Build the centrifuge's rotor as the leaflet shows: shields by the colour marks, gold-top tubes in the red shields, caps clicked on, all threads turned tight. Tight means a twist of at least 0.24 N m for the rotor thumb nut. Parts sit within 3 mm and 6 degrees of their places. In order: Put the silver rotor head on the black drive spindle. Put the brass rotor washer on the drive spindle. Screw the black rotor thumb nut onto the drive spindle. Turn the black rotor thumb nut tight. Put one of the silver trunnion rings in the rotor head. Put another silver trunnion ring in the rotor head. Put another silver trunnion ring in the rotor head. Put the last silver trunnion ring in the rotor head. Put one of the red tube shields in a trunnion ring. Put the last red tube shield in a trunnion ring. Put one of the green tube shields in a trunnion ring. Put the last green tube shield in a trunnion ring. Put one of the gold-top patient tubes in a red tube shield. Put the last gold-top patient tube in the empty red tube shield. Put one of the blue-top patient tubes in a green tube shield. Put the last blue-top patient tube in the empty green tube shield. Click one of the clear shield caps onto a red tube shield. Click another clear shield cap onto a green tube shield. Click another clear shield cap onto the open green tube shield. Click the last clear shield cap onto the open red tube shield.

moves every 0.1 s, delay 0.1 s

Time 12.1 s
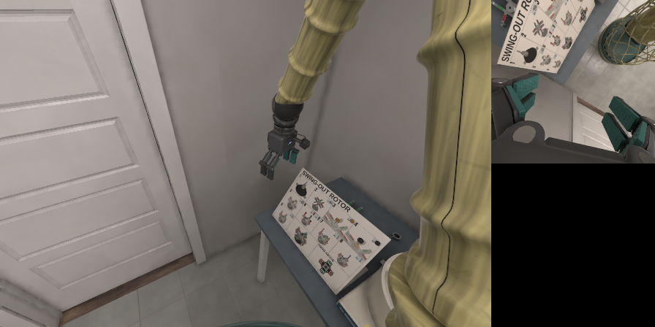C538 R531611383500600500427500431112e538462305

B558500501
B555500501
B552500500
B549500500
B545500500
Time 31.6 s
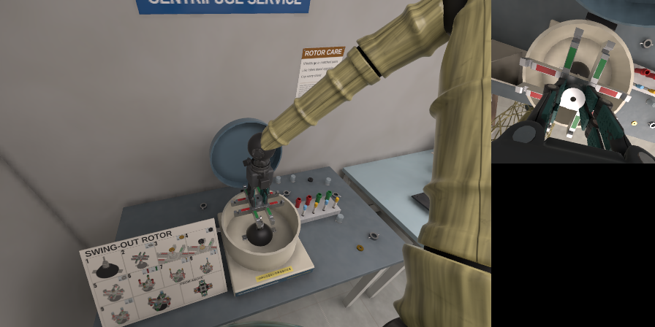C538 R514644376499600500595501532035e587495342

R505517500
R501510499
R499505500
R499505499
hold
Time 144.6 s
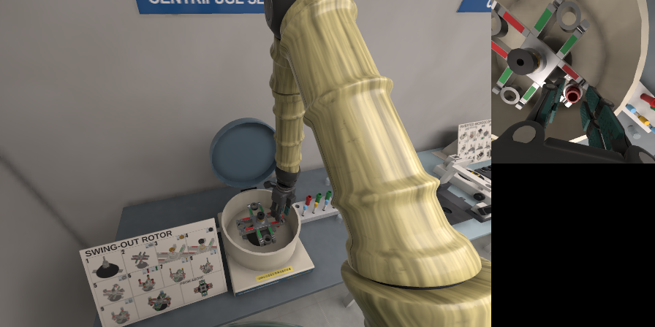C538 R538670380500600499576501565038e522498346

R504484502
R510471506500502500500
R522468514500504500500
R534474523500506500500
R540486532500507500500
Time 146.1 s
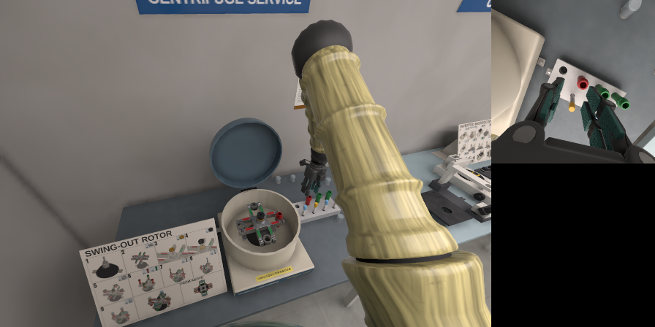C538 R581676419499600499590502543042e540520364

R503514502
R499508500
hold
hold
R499500499
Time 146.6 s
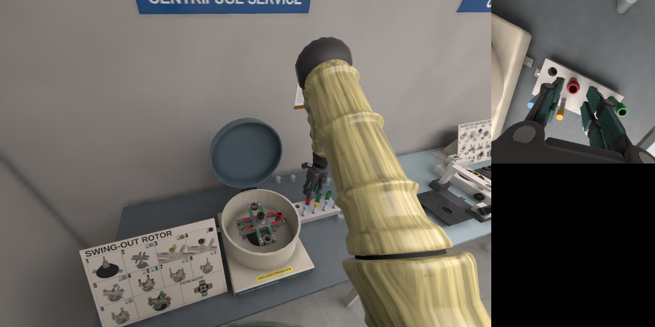C538 R585682422499600500590501543042e543526367

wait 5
R499499499
hold
hold
hold
R500508500
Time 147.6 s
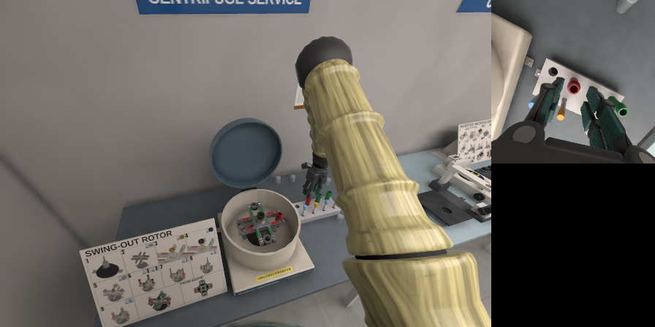C538 R584682422499600500590501543042e543526367

R500517500
R500518500500501500500e506513506
R500513500e505509504
R500506500e503505502
R499501499
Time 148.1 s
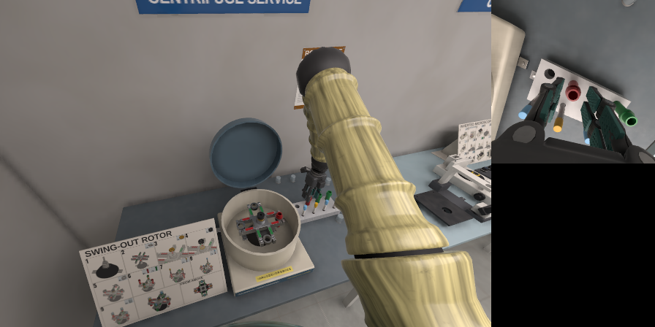C538 R584688422499600500591501542042e544531369

hold
R499500499500500500460
R500500500500500500460
R500500500500500500460
hold
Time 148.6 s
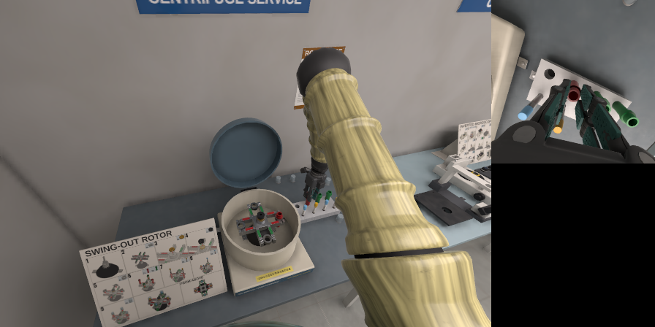C538 R584689422499600500591501542019e545531369

hold
hold
hold
hold
R500486500
R500472500
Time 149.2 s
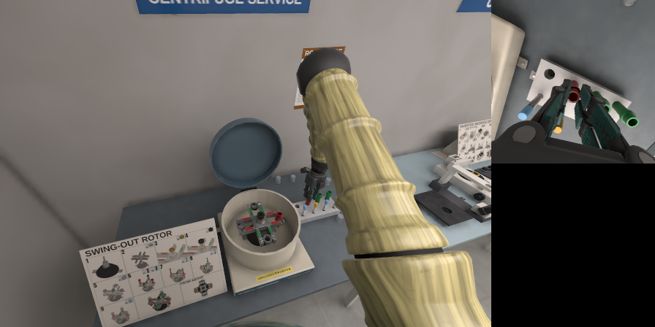C538 R584689422499600500591501542018e545531369

R499464499
R497464497
R489463493500498500500e487469483
R480461487500496499500e484465479
R473459482499493499500e480463475
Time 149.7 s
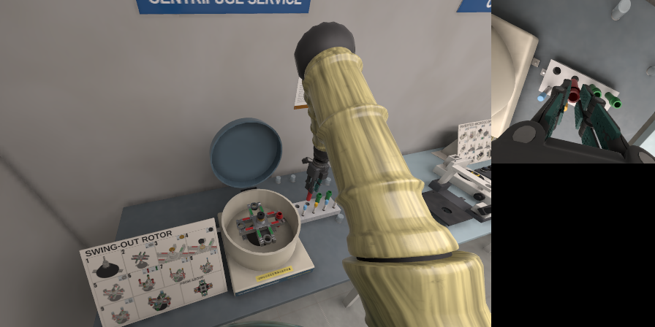C538 R582672421499600501590501543018e540518362

R470460480499490500500e478464474
R467461479500489500500e477465472
R466464479499489500500e475468470
R464467479499488500500e463475469
R462468478499488500500e461478468
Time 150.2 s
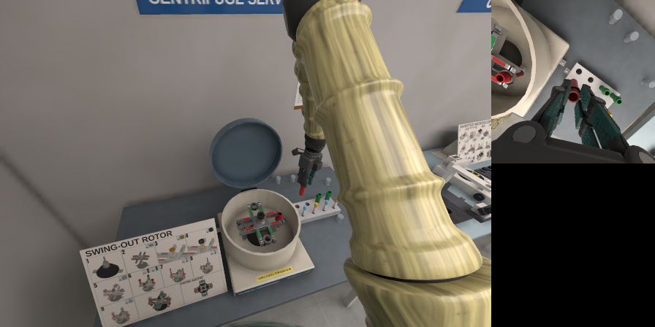C538 R566651411500600501581500558018e528498347

R459471477499489500500e469477468
R458474477499489501500e474478467
R457479477499489501500e476480468
R455484476500489500500
R453489475500489500500
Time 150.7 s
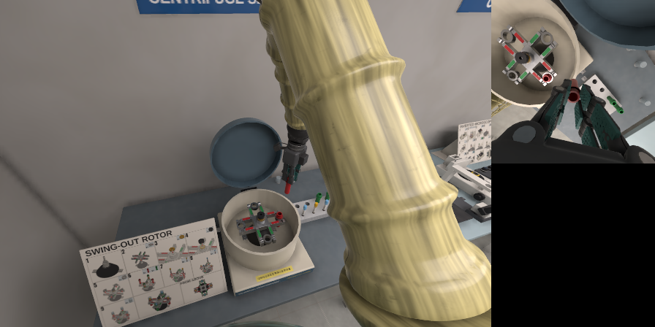C538 R545636399500600500567500574018e511486330

R453494474499489501500e482489474
R453500473499488501500e489489478
R454505473499488501500e492491482
R455509472500489500500e496493487
R455512473500490500500e500495492
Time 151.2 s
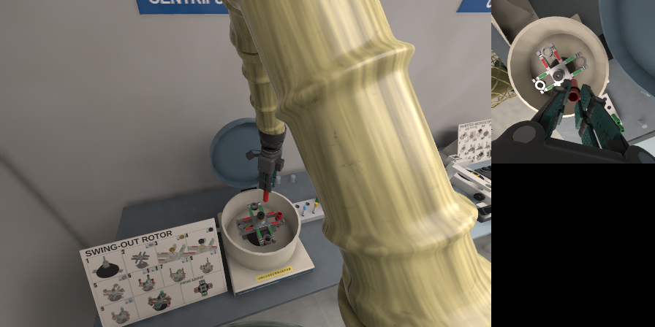C538 R520634384500600500550500587018e501480316

R458517472500491501500e501498497
R462520473500493501500e498502501
R472522479e499505508
R482521487
R492517494499500501500
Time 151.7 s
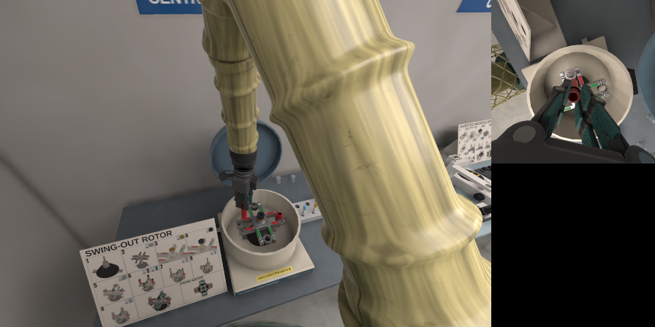C538 R499644371501600500537500593018e499480314

R498512498e499507508
R500509499e499506506
R500507499e499505506
R499504500e500502504
Re500501502
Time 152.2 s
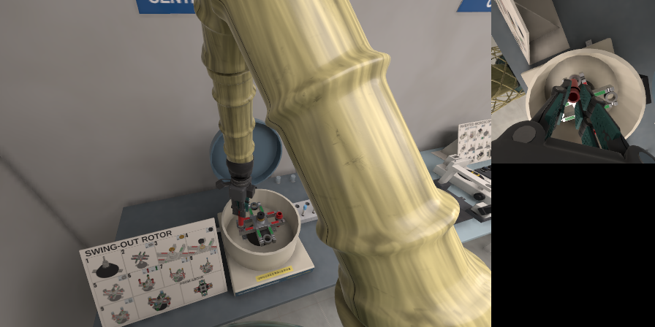C538 R497650369500600499537501593018e498484319

hold
hold
hold
hold
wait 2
R500503501
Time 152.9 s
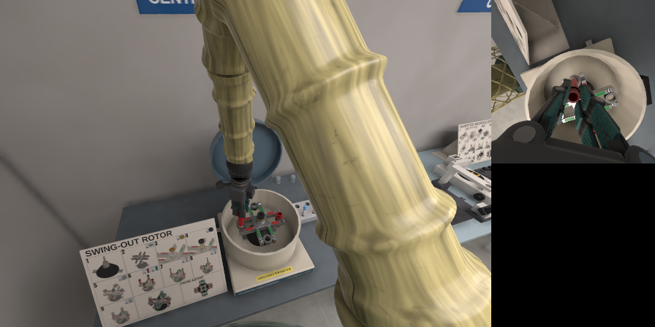C538 R497651369500600499537501593018e498484319

R500507502
R500511502
R500512501
R500508500
hold
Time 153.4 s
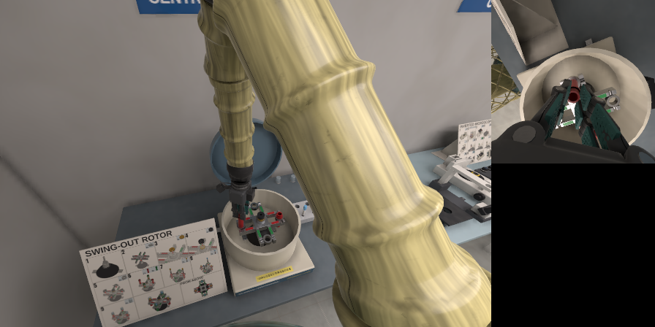C538 R497656370500600499537501593018e498487323

hold
hold
R500511499
R501522499
R501525500
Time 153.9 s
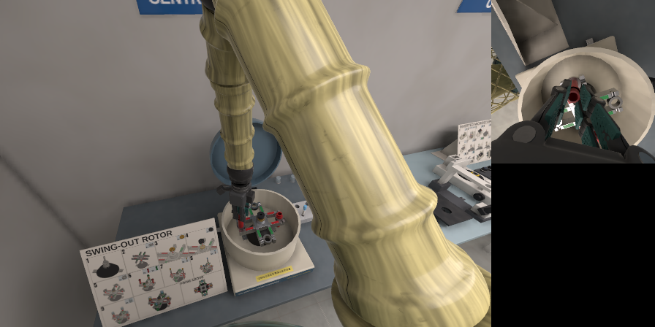C538 R497659370500600499537501593018e498488325

R500522500
R500516499
R500511498
R500506499
R500502500
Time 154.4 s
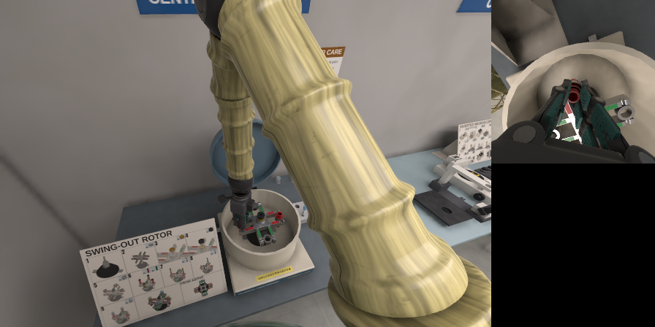C538 R497669369500600499537501593018e498496333

hold
hold
hold
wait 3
R499501500
R499503501500500500520
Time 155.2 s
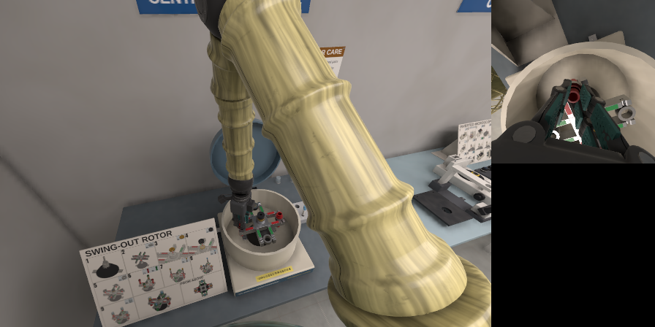C538 R497669369500600499537501593018e498496333

hold
hold
hold
R500497501500500500504
R502485504
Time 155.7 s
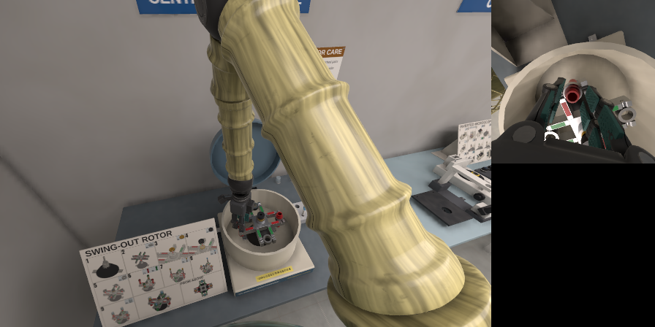C538 R497670370500600499537501593038e498497334

R507472508
R517466516
R527468524
R536474529500503500500
R541480530500506500500e513494501
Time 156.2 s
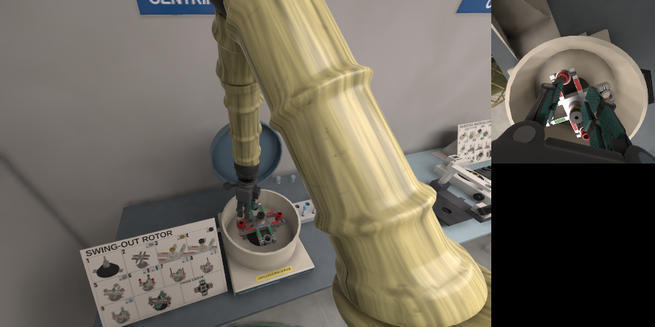C538 R504656377499600499537501593042e502489329

R544487528500509500500
R544492525500511499500
R547498524500512499500e513508515
R548503524500512499500e511512518
R548507523500511500500e515514521
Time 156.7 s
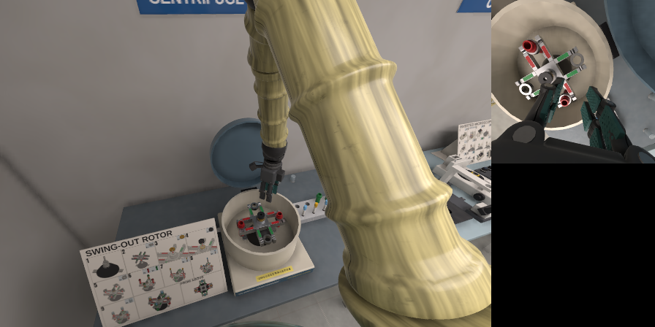C538 R525649390499600499551501586042e511489333

R548509523501511500500e520515523
R548512522501512499500e523517524
R547515521500512499500e524519524
R546517521500512499500e525521525
R545518522501512499500e525522524
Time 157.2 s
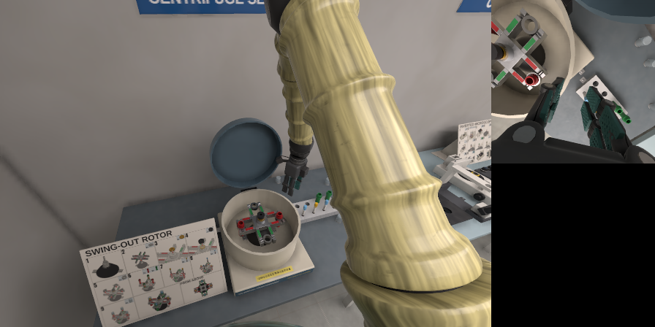C538 R554655403499600499570501572042e523497345

R544519522501512499500
R545520521501512500500
R543521521501512500500
R543522522500512500500
R542523522500511499500
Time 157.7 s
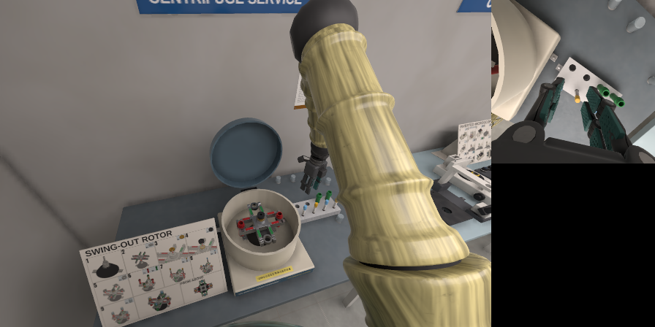C538 R577665414499600500583501556042e537511358

R540523521501511499500e524532519
R531521518501507500500e523526514
R522518513501503500500e518522511
R511515506e510515507
R502513502e505510504
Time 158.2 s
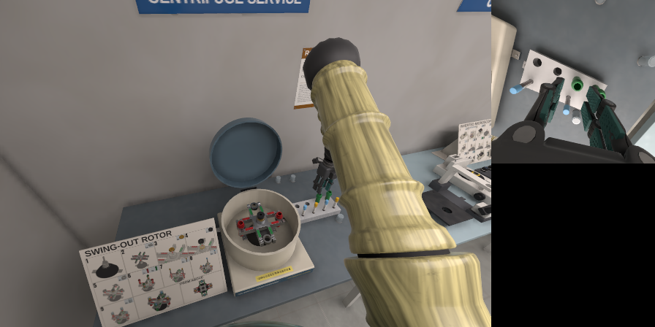C538 R597677425499600499591502541042e548527368

R499508499e502505502
Re500500500
hold
hold
hold
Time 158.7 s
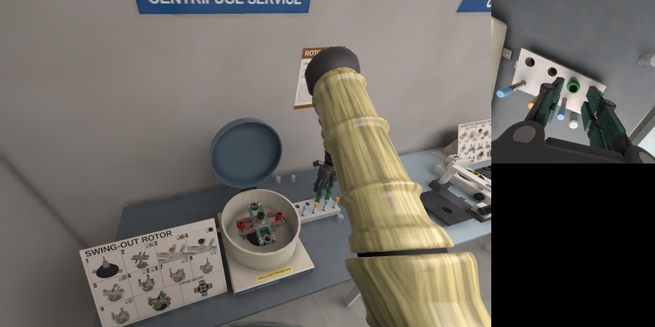C538 R599682426499600500592501540042e549530369

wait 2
R499508501
R499516501
R500518501
R500514501
hold
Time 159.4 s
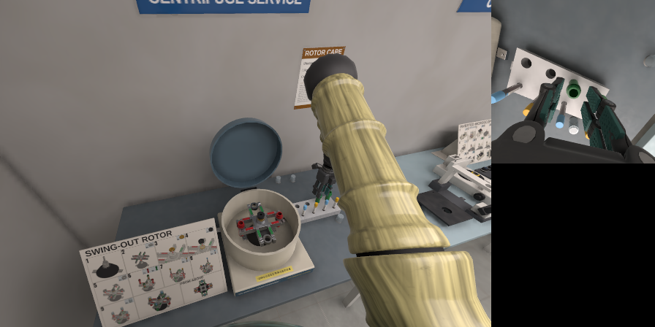C538 R599687426499600500592501540042e550535370

R500501498
hold
R500500499500501500460
R500500500500501500460
R500500500500500500460
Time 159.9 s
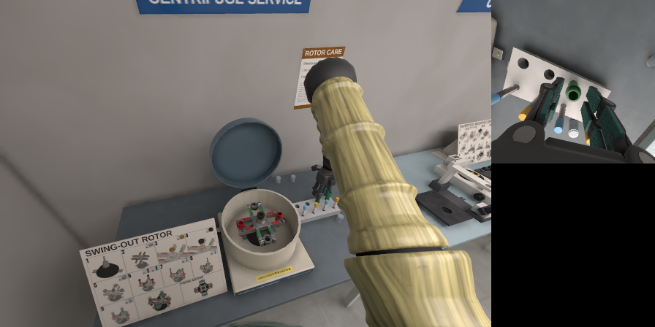C538 R599689426499600500592501540042e551536371

R499499500500500500469
hold
hold
hold
hold
R500485499
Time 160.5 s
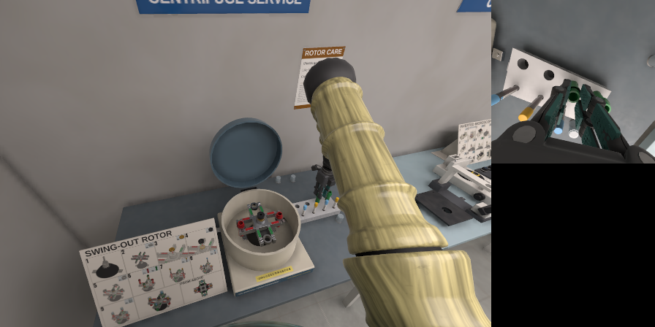C538 R599689426499600500592501540018e550536371

R500471499e496478492
R498463499e494473489
R494463497500499500500e490473488
R482464492500497499500e482470485
R470466486500495499500
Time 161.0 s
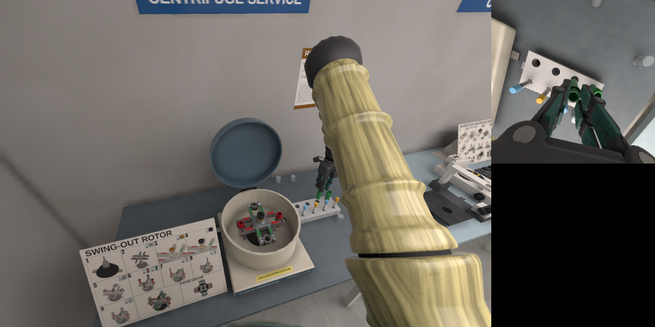C538 R597673425499600501591501540018e548526367

R461468482499490500500
R457468481499485500500
R457469482499482500500
R456469483499481500500
R456470484499481500500e471472474
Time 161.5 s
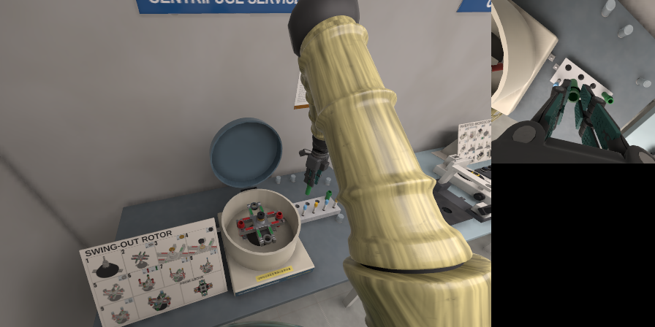C538 R576656416500600500579500561018e534507355

R454470486499481501500e465476474
R453472487499481501500e467479474
R451475489500482500500e473480473
R449481489500482500500
R449488488499481500500
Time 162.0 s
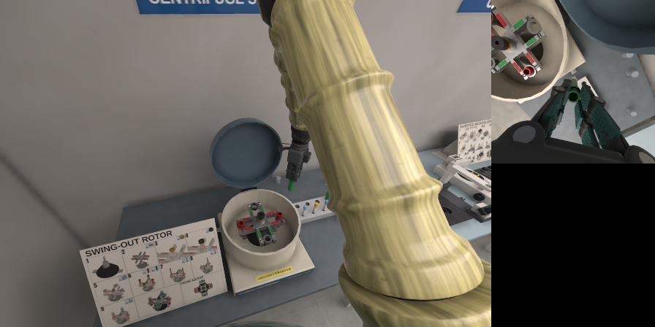C538 R551641409500600500553500585018e518493340

R447497485499481500500
R447503483500482501500
R449509481500482501500
R453512480500483501500e487498491
R461514482500487501500e490501495
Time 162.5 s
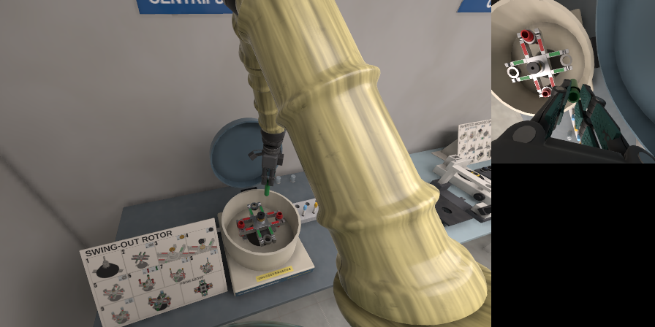C538 R523642401500600500521500598018e505489330

R470514485500493501500e491503498
R483513491500497500500e495505502
R494510497e500505505
R500509500e502505507
R501508500e502505506
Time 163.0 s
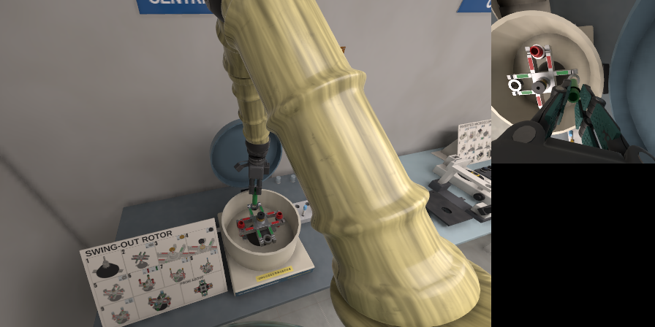C538 R512649395500600500511500599018e500491329

R500505500e501503504
Re500501501
hold
hold
hold
